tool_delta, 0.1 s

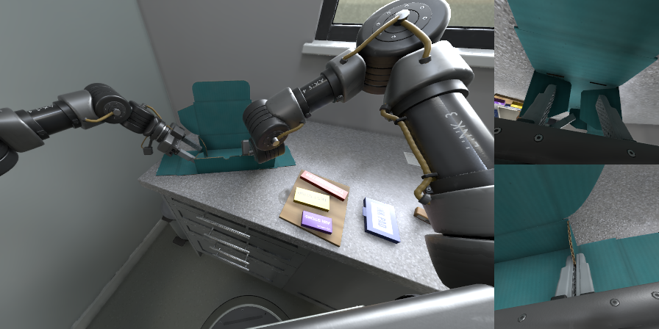R 30 385 492, -9 63 77, 99 0 12, 2. L -183 388 458, 70 72 5, -7 0 100, 60. Base. Head -8 44. Camera 425, 0 69 72, 100 0 0

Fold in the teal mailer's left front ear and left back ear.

R495496507497503500498 L484502516499499499514 B500500500
